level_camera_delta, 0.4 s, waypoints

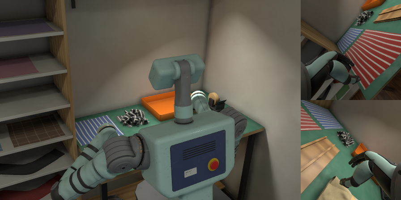R 183 899 1574, -3 100 4, -55 -5 84, 47, tips 13 9 104, 18 69 105, 3 69 105. L -182 923 1290, 3 100 1, 41 -1 -91, 30, tips 13 -18 105, 18 -60 105, 3 -60 105. Base. Camera 1013, 1 44 90, 100 -2 0

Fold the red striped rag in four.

R501500500499500499499t500501500i500499500m500500499 L483498493501491505501t500501500m500500501 B500501500
